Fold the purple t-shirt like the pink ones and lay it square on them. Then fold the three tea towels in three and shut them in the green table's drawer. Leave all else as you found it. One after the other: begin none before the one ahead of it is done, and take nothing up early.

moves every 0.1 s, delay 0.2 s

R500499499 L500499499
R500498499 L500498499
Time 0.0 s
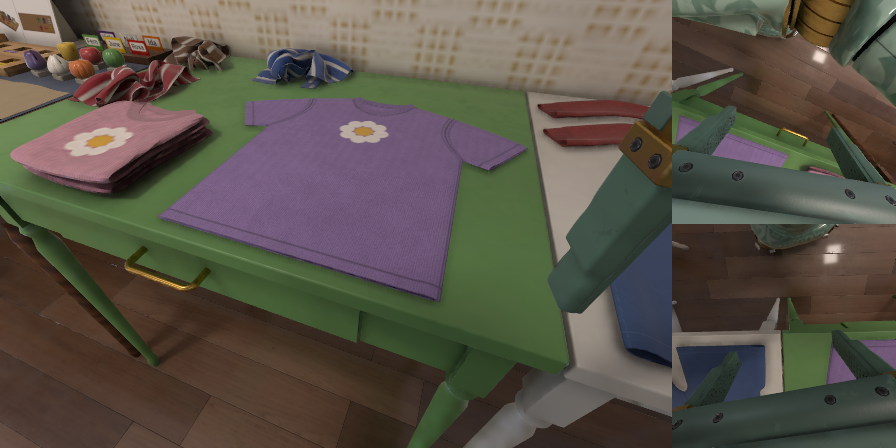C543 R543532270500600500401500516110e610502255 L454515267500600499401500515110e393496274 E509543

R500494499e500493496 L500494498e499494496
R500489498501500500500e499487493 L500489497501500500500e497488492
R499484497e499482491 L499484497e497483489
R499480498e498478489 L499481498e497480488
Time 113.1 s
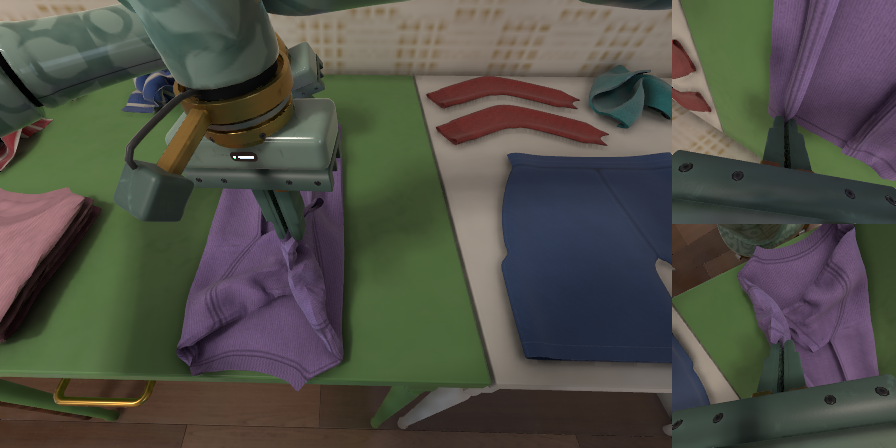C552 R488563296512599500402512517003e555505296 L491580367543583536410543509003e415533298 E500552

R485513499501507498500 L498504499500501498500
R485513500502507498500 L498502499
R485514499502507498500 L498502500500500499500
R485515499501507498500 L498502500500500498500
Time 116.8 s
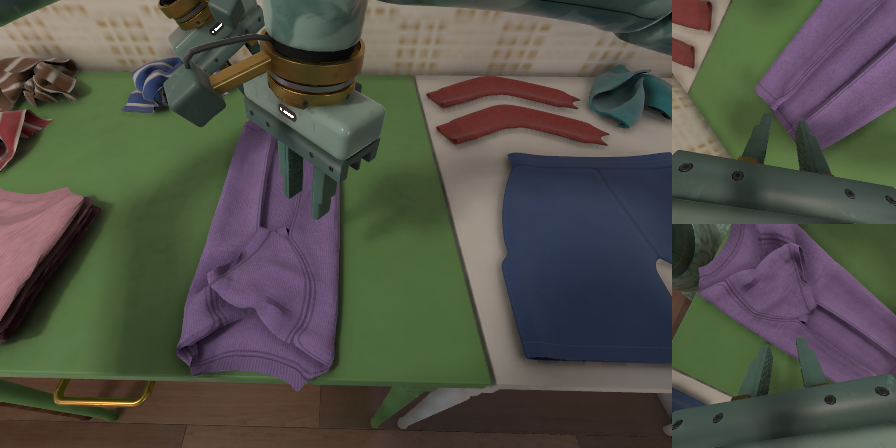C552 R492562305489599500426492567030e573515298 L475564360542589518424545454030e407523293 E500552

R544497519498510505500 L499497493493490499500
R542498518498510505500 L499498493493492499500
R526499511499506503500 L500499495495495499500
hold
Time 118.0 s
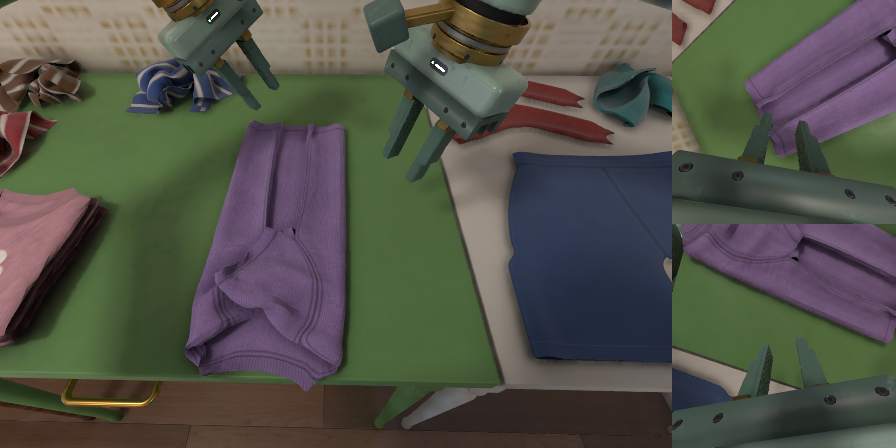C552 R518559318476597500444486582030e597520291 L474562355540591510437536431030e406522293 E500552

B500527499
B500512500
hold
hold
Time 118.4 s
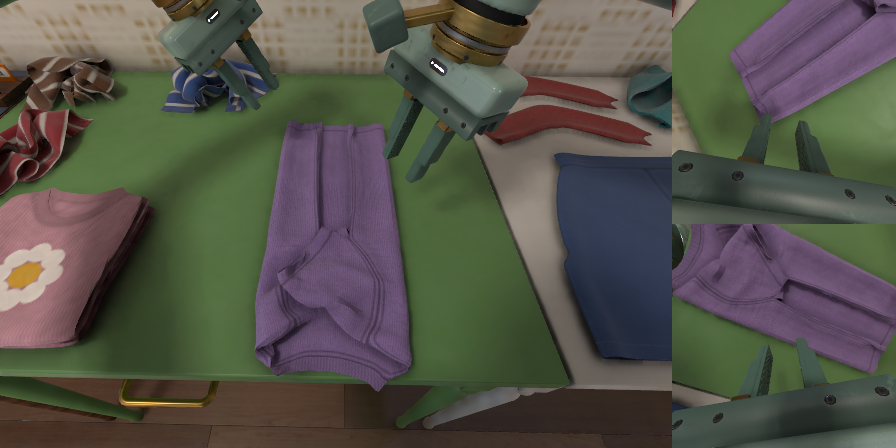C552 R519559317476597500444486582030e599520291 L474562355541591510437536431030e408522293 E500552

hold
hold
hold
hold
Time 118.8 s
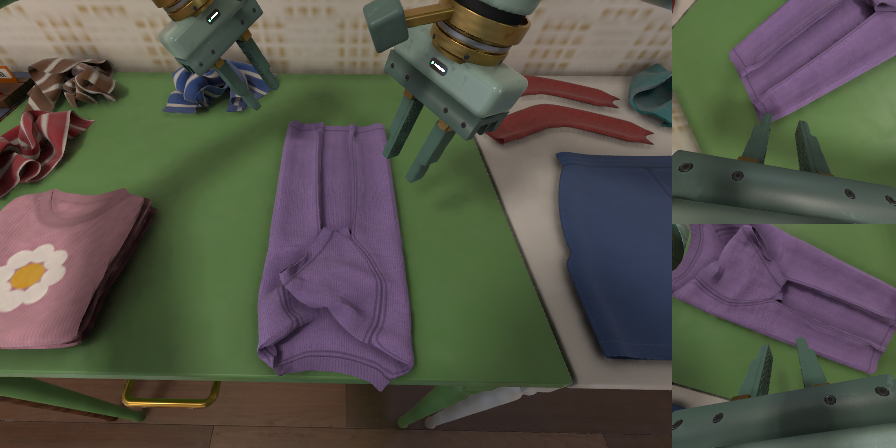C552 R519559318476597500444486582030e598520291 L474562355541591510437536431030e407522293 E500552

R500502517499505502500 L504502504497494499500
R499505534498509504500 L507504508493489499500
R499508539497510505500 L508506510492488499500
R498508537497510505500 L508506510493488499500
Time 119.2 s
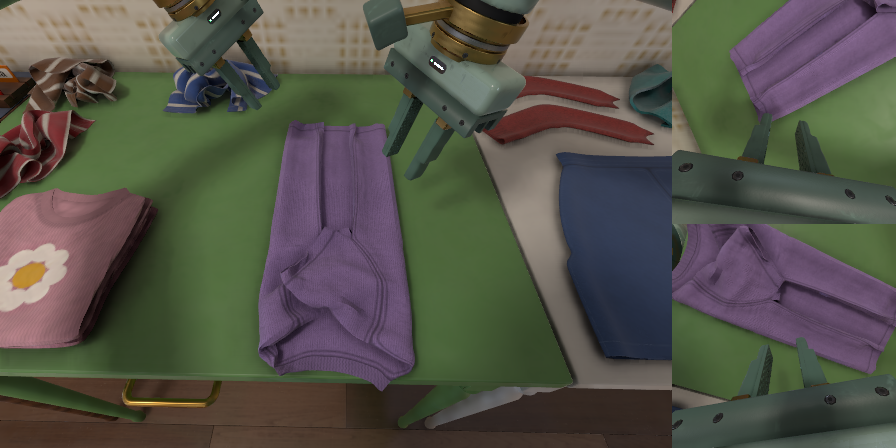C552 R519560321475597500447486583030e598521292 L474562356541591510440535428030e408522294 E500552

R498507535497511504500 L508506509493487499500
R497508535497511504500 L508507508493487499500
R497509534497510504500 L508508508493488499500
R497510531497510503500 L508508508493489499500
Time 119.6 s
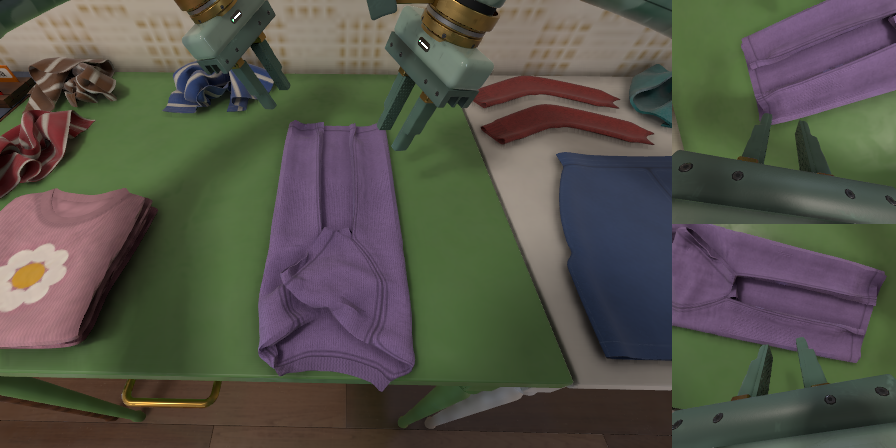C552 R518563337469595499461488591030e593525295 L478565360541591507455527415030e416523297 E500552

R497510529497510503500 L508508508493489499500
R496510528498509503500 L508509507493489500500
R496511526498509502500 L508510506494489500500
R495511524497509502500 L507511506494489500500
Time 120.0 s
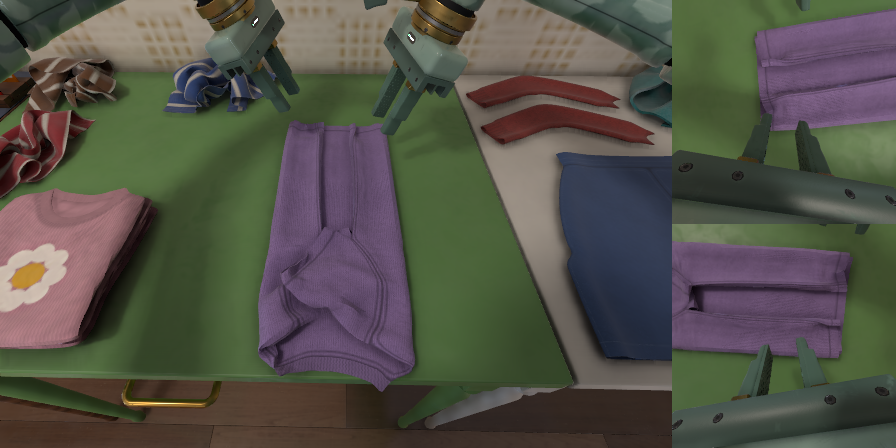C552 R517568351464593499476492597030e585528298 L481569364541591504472517406030e423525299 E500552

R494511523497509502500 L507511506494490499500
R494513521497509501500 L508512506494490499500
R494514520497509501500 L508513505494490500500
R494513518497508501500 L506513504495491500500
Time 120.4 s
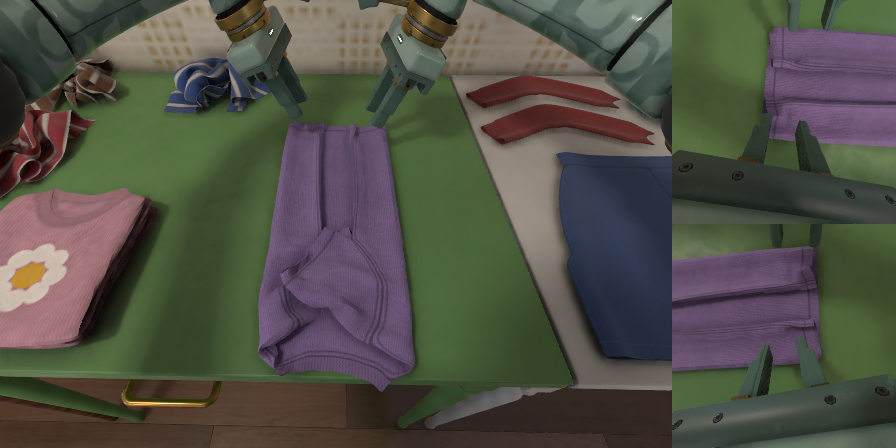C552 R515573362461592499489496599030e574530301 L484574367541591502488507401030e431528301 E500552

R496507510 L504507502497495500500
R498502502
hold
hold
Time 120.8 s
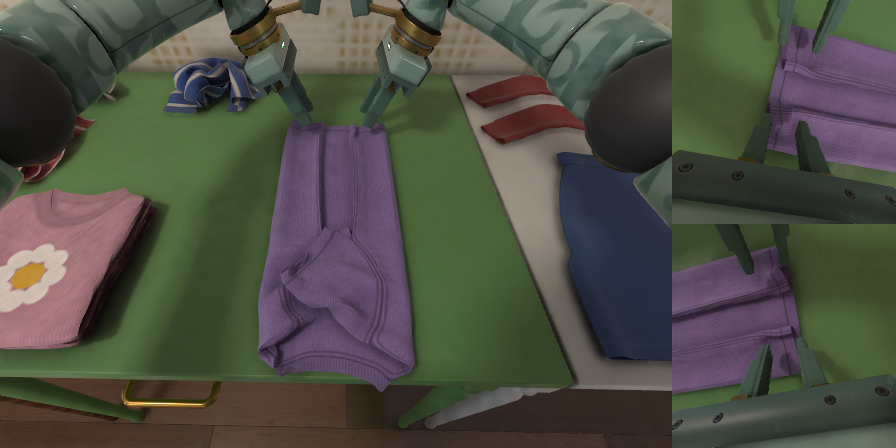C552 R513578369459591499499501600030e562532302 L487579369541591500500500400030e438531301 E500552

R500506495500500500506 L499507499501500500506
R500513490 L499513497
R500513492 L500513497
R500510497 L500510498
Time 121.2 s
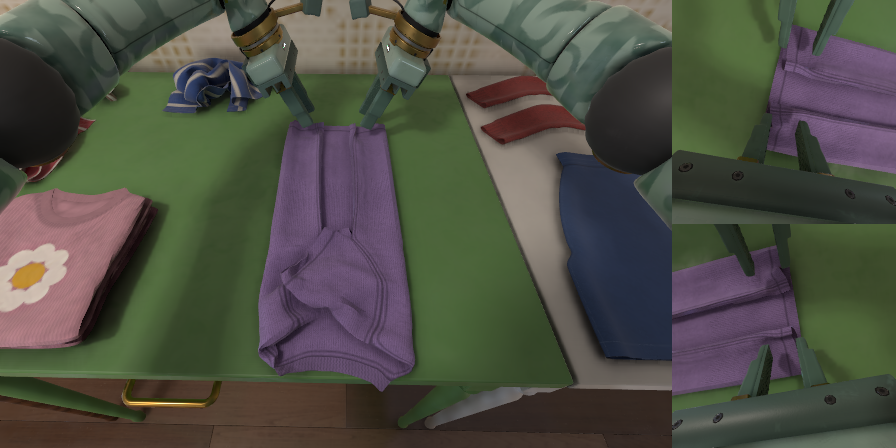C552 R512579369460591500499500600030e564533302 L487580369541591500500500400030e438531302 E500552

R500507499 L500508499
R500505499 L500506500
R501503499
hold
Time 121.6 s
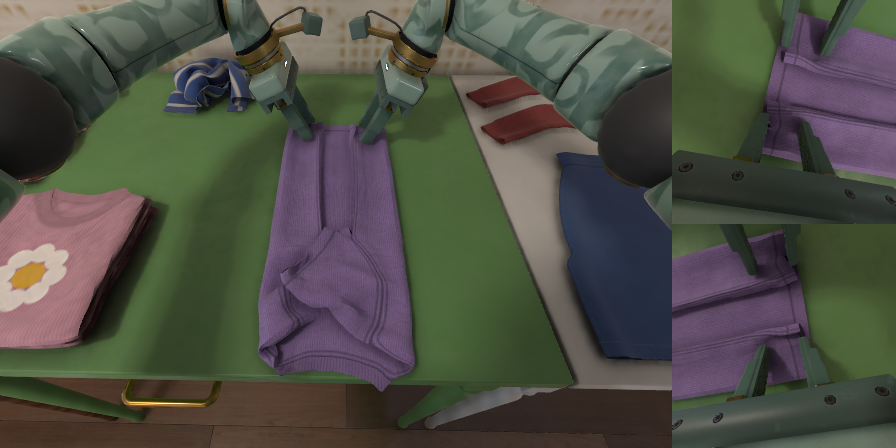C552 R512585366459591499499500600036e567536302 L487586368541591500500500400036e436534302 E500552

hold
R500501500500501500492 L500500499500500500492
hold
hold
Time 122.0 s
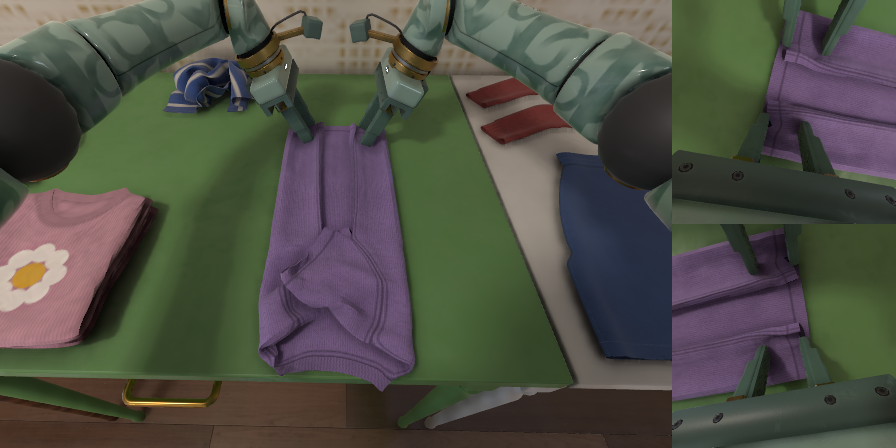C552 R513585367459591500500500600036e568537302 L487587368541591500500500400036e436535302 E500552

hold
R500501499500499500493 L500499500500500500493
hold
hold
hold
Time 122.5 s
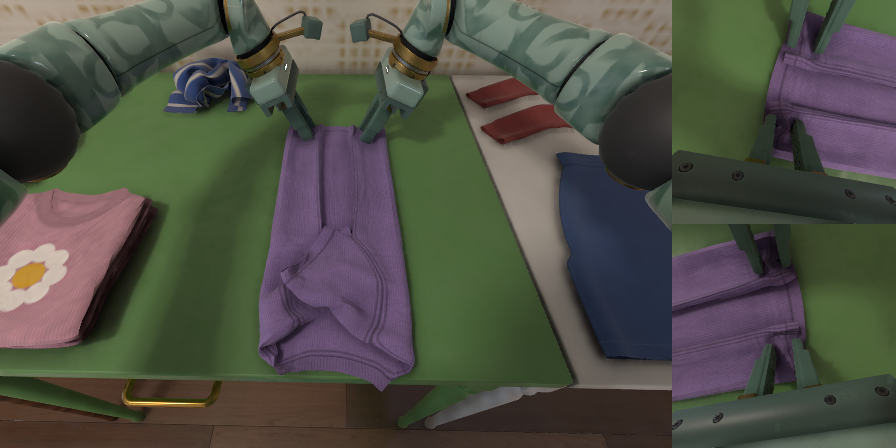C552 R513585367459591500500500600021e568537302 L487587368541591500500500400021e436535302 E500552

R500501499500500500492 L500500499500500500493
hold
hold
hold
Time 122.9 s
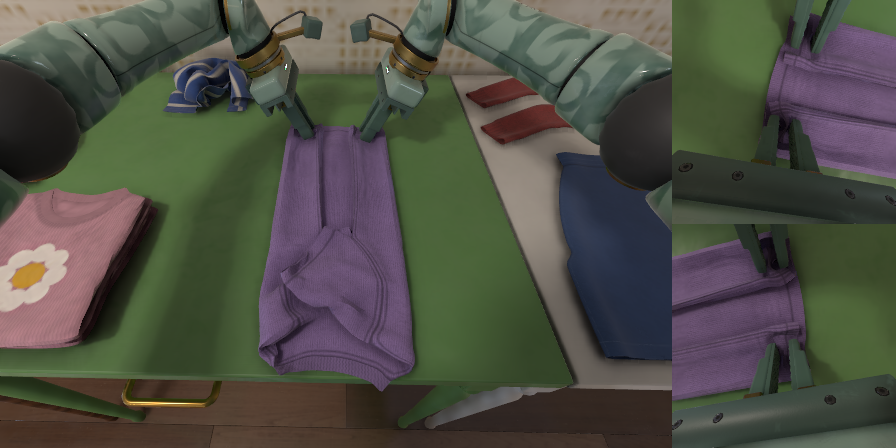C552 R513585367459591500500500600014e568537302 L487587368541591500500500400014e436535302 E500552

R500501499500500499495 L500499500500500500494
hold
L501500500500500500503
R500500499499500500495 L501500499500500500495
hold
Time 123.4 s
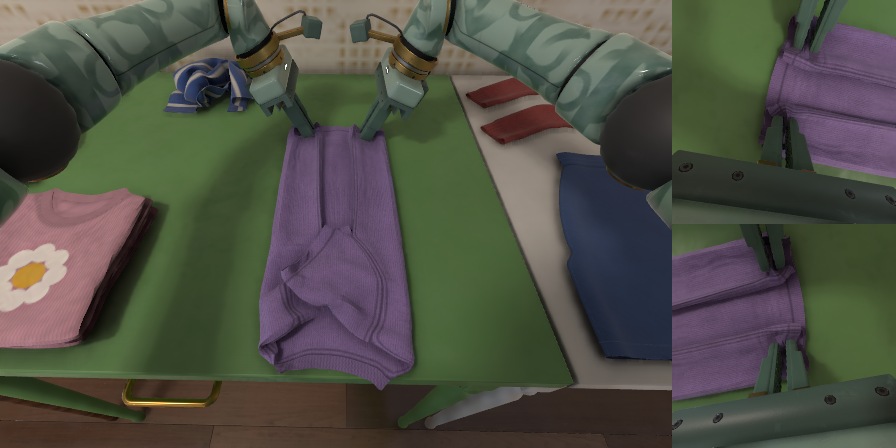C552 R513585367459591500500499600008e568537302 L487587368541591500500500400006e436535302 E500552

R499501500500500500500 L499499500
hold
R500500499
hold
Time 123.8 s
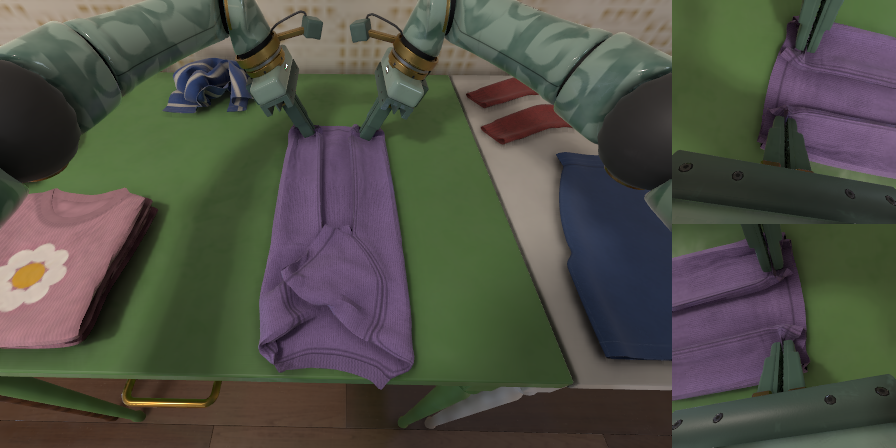C552 R513585367459591500500500600003e568537302 L487587368541591500500500400002e436535302 E500552

hold
hold
hold
R500495497501500500500 L500494497501499500500
R500489495502500500500 L499488494502499501500
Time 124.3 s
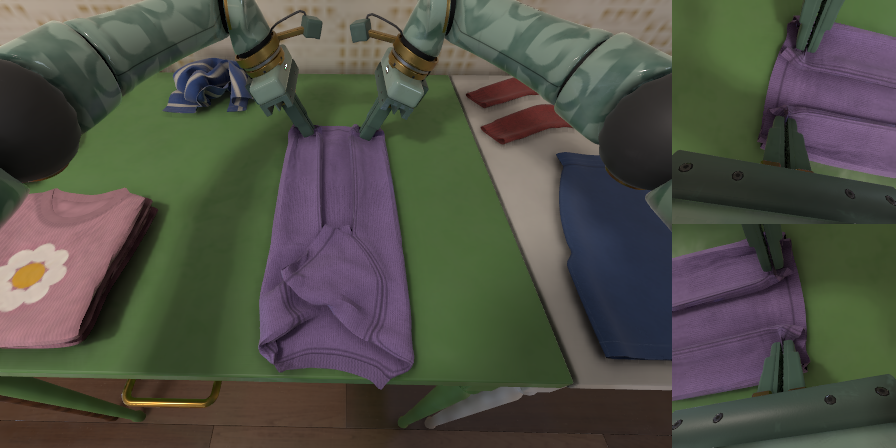C552 R513585366459591500500500600003e568537302 L487587368541591500500500400002e436535302 E500552

R501485493503500500500 L499484492503500500500
R501484492502501500500 L499484491502500500500
R501485491502501500500 L499486490502499500500
R500486490502500500500 L499486490502499500500
